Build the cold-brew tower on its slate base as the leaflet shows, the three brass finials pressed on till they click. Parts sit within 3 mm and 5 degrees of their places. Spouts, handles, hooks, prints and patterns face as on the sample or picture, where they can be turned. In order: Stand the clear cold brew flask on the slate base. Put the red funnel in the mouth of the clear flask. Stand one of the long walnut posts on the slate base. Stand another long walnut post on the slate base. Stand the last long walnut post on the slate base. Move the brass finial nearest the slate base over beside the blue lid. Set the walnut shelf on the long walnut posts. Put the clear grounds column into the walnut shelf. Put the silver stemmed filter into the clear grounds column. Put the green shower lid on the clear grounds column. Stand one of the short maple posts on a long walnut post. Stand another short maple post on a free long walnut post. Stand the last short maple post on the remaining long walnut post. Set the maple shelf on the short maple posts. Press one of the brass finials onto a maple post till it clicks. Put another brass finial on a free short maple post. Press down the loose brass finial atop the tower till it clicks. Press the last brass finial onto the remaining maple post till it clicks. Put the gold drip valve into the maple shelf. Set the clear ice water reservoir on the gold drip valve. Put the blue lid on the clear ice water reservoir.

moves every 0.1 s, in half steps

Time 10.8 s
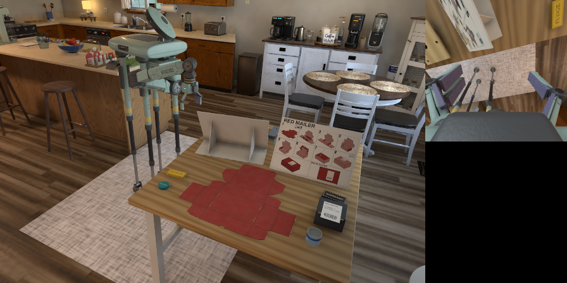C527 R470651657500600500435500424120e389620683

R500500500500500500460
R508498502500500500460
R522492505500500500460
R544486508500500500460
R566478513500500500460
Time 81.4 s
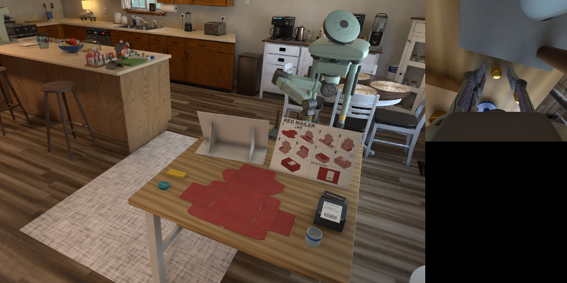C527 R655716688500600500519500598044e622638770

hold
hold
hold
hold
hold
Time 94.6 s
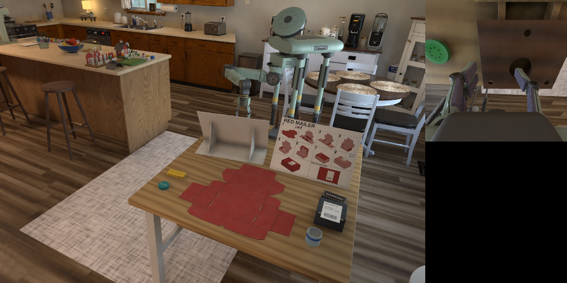C527 R559708756500600500408500540075e535646843

R501522498
R500520500
R500518500
R500510500
hold
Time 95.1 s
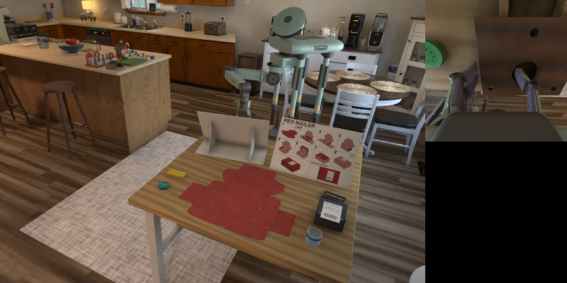C527 R560713756500600500408500540075e534649843

hold
R500500500499500502476
hold
hold
hold
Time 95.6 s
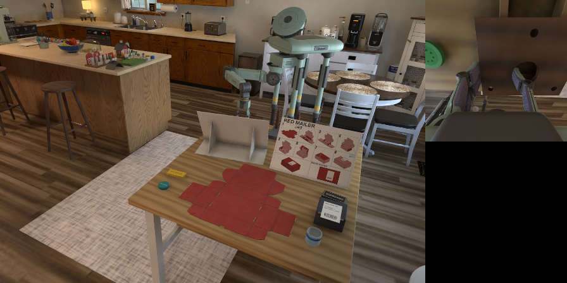C527 R560713756500600500408500540061e534649843

hold
hold
hold
hold
hold
hold
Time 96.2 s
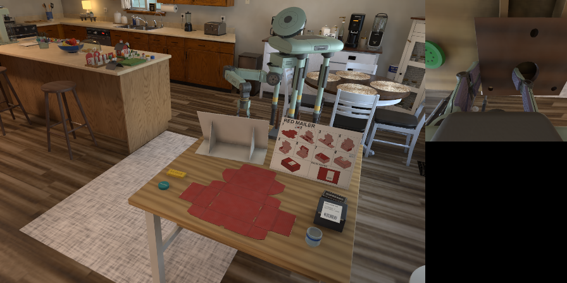C527 R560713756500600500408500540060e534649843

R500488500
R499472502
R495448504500508500500
R493432510500516500500
R486418517500522500500
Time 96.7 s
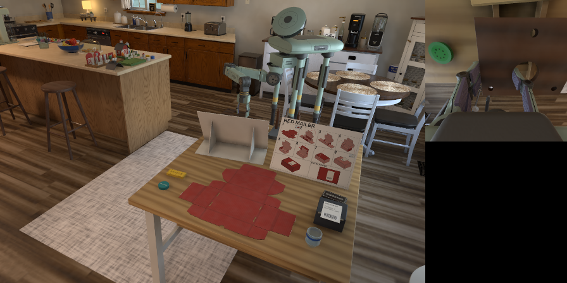C527 R558700757500600499412500547060e535643844

R480414525500526500500
R472414535502526501500
R467420541502526501500
R462424545500526500500
R460428549500526500500
